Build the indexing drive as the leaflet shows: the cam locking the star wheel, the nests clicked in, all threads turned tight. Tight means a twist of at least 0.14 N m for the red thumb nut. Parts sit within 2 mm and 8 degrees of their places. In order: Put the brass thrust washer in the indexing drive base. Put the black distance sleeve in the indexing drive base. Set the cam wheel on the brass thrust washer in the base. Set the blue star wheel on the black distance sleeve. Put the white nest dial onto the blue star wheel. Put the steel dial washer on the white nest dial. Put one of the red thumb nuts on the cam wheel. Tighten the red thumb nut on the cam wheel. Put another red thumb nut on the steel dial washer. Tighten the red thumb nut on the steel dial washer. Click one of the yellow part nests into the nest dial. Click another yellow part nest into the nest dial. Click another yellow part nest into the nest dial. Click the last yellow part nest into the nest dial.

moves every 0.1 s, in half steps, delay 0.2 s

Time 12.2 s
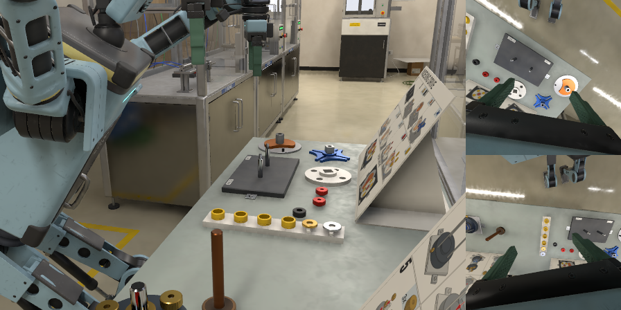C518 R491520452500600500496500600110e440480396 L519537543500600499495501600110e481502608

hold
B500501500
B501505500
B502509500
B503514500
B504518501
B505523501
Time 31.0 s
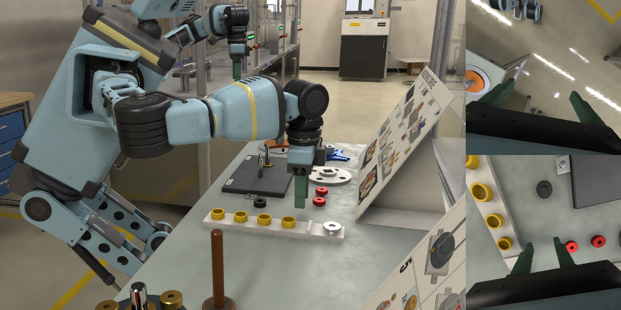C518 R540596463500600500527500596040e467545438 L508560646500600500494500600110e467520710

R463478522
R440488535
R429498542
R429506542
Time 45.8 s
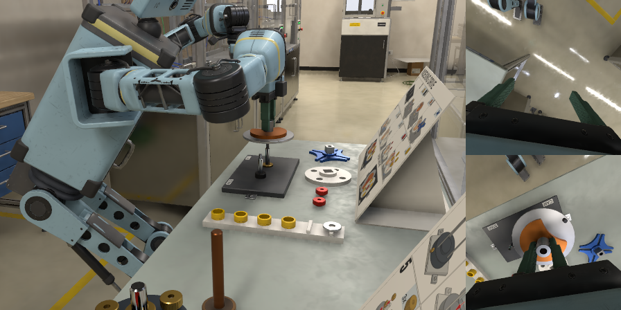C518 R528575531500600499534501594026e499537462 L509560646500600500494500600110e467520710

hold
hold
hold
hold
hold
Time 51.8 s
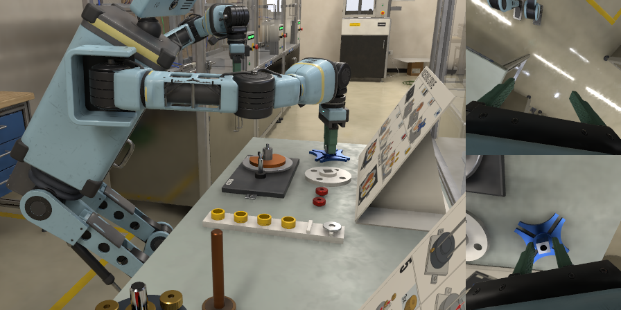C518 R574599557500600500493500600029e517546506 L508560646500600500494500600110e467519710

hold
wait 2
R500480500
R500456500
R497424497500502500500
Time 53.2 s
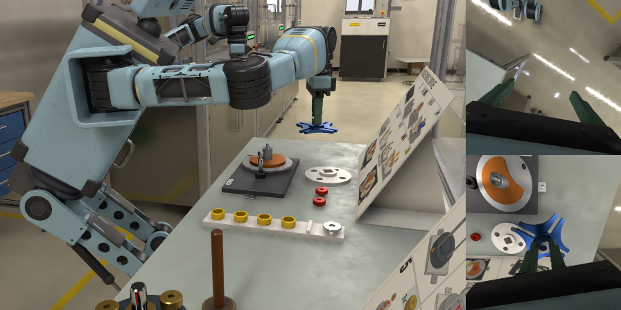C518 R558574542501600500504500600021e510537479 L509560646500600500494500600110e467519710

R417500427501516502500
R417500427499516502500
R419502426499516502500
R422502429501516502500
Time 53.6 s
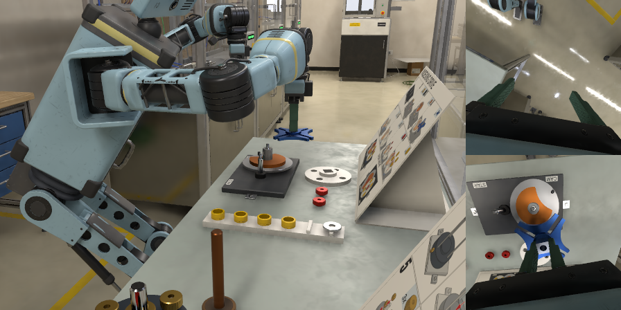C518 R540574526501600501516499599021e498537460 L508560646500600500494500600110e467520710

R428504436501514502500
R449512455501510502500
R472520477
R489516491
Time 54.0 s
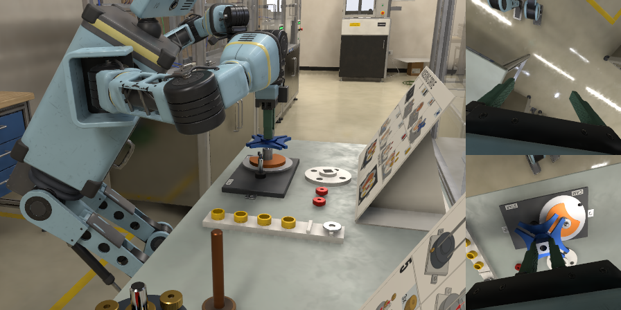C518 R526575513500600500525499597021e486538449 L508560646500600500494500600110e467520710

hold
R500500500
hold
hold
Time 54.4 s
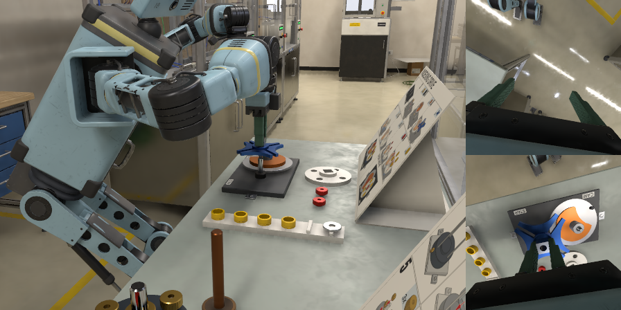C518 R522577510500600501527499596021e482540446 L508560646500600500494500600110e467520710

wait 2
R500508500
R500518500498500501500
R500524500
R500526500
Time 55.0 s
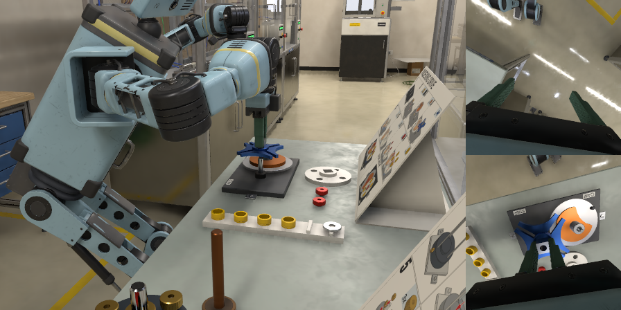C518 R522579510500600500527500596021e482540446 L508560646500600500494500600110e467520710

R500532500
R500538500
R500534500
R500526500
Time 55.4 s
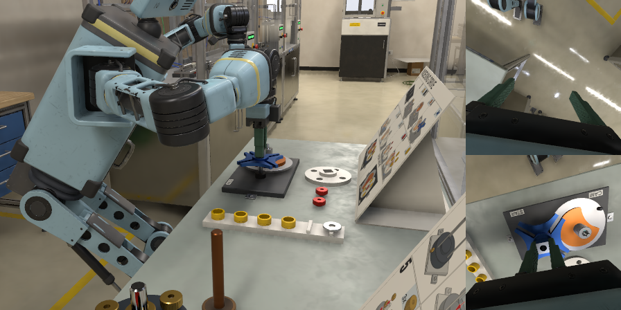C518 R522587510499600500527500596021e481543445 L508560646500600500494500600110e467520710

R500520500e497500497
R500516500
R500508500
hold
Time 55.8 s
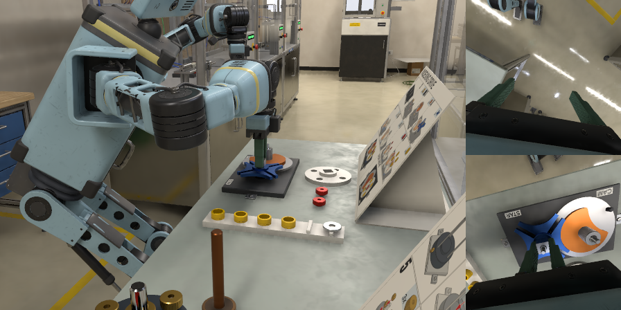C518 R522592510500600500527500596021e481544445 L508560646500600500494500600110e467520710

hold
R500502500500500500511
hold
hold
hold
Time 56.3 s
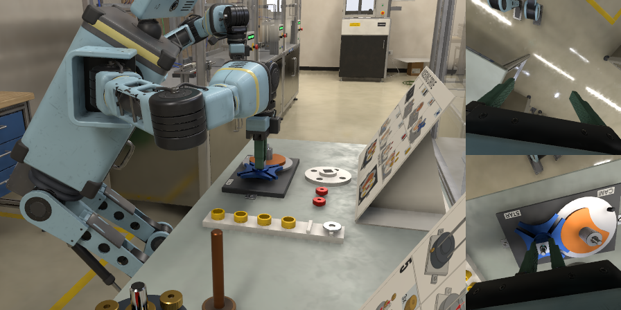C518 R522592510500600500527500596025e481544445 L508560646500600500494500600110e467520710

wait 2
R500480500
R502456501
R516434504500498500500
R535428504500492500524
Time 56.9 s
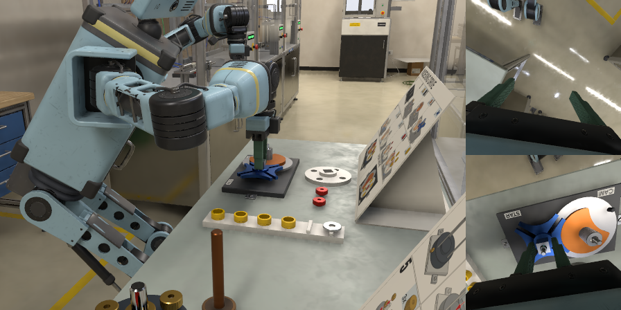C518 R522589510500600500527500596032e481543445 L508560646500600500494500600110e467520710

R566450509500484500500
R594482513500478500500e554490546
R607498516500476500500e555490552
R607502516499476498500
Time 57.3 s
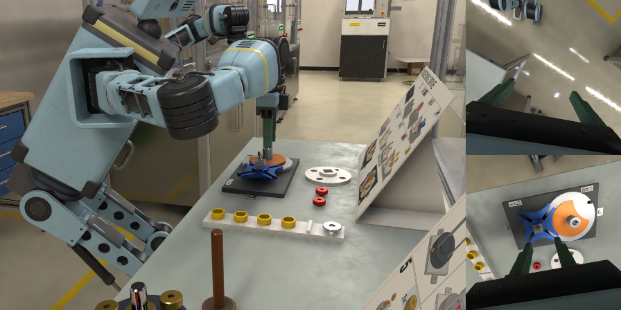C518 R532577511500600500519500598056e490539452 L508560646500600500494500600110e467520710

R605508514499476498500
R598520514499476498500
R579538512499482498500
R550554508499488498500
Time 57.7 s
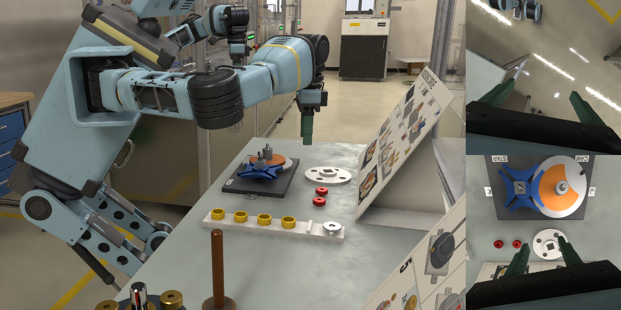C518 R553578514499600500503500600056e499539462 L508560646500600500494500600110e467519710

R526560503
R511556501
R504540499
R500522500
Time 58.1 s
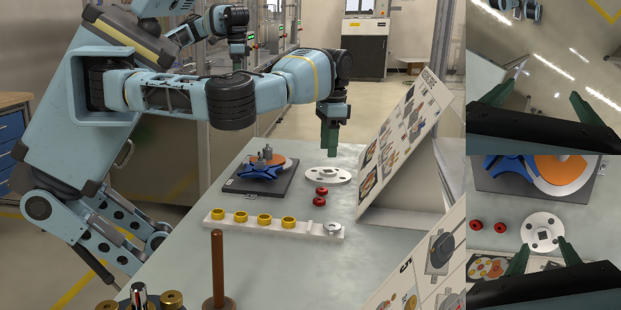C518 R565589516499600500493500600056e504544469 L508560646500600500494500600110e467519710

R500510500
hold
hold
hold
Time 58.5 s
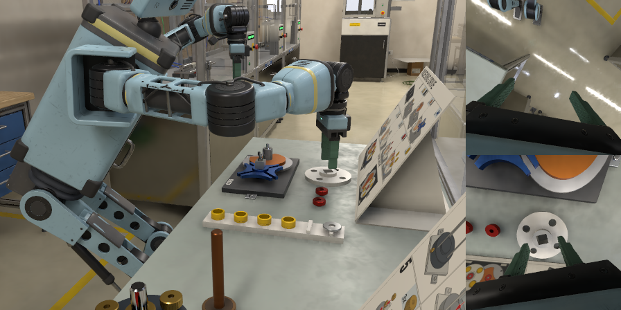C518 R565594516500600500493500600056e504545469 L508560646500600500494500600110e467519710

hold
R499510498
R499520496
R499524496
R499520498
R498518501
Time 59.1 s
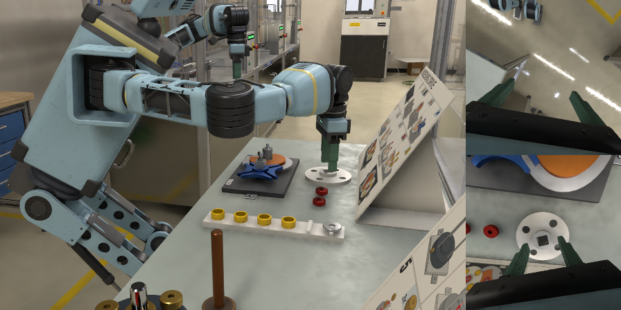C518 R565597515500600500493500600056e504547469 L508560646500600500494500600110e467519710

R500514500
R500508500
hold
hold
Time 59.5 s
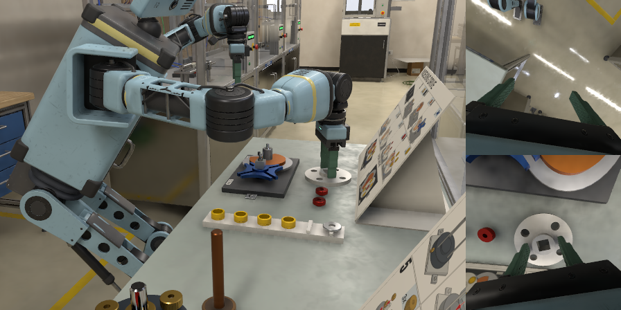C518 R565600515500600500493500600056e503548469 L508560646500600500494500600110e467519710

R500500500500500500476
hold
hold
hold
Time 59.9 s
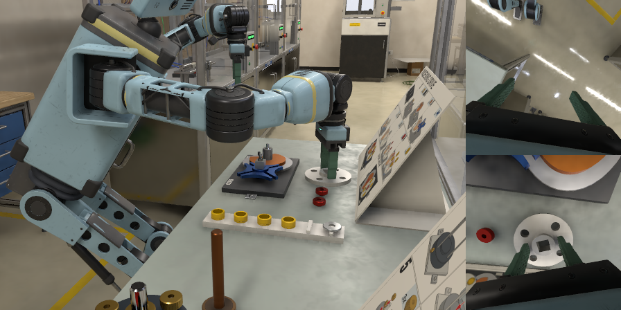C518 R565600515500600500493500600044e503548469 L508560646500600500494500600110e467519710

hold
hold
R500480500
R500458500
R496428499
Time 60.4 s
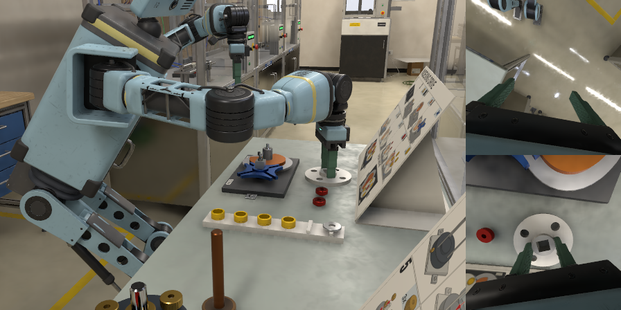C518 R565599515500600500493500600043e503548469 L509560646500600500494500600110e467520710

R487412498500502500500
R465412496500508500500
R439430493500514500500
R417456487500520500500e462482449
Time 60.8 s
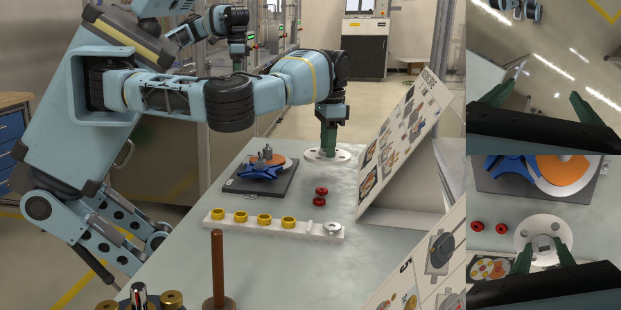C518 R561582515500600500496500600043e502541467 L509560647500600500494500600110e467519710

R402482486501522502500e450492440
R395496486501524502500e447498443
R398500487501524502500
R400500488501522502500
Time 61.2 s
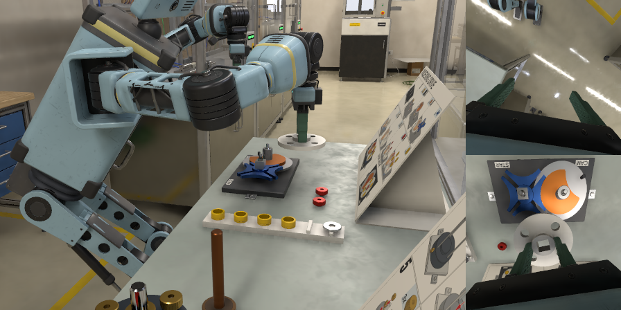C518 R542576512501600500512500599043e493539455 L508560646500600500494500600110e467520710

R409506488501520502500
R437514492501516502500
R465520496
R487516500
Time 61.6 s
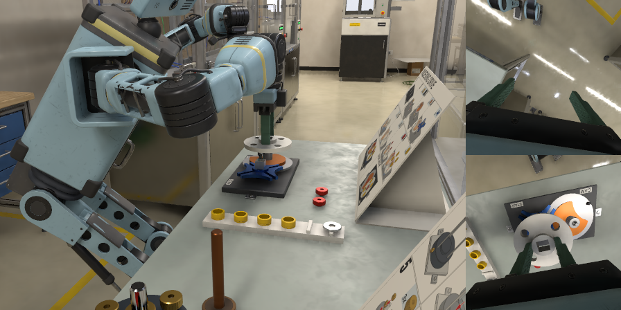C518 R524576510501600500525500597043e484539448 L508560646500600500494500600110e467520710

hold
R500500500500502500500
hold
hold
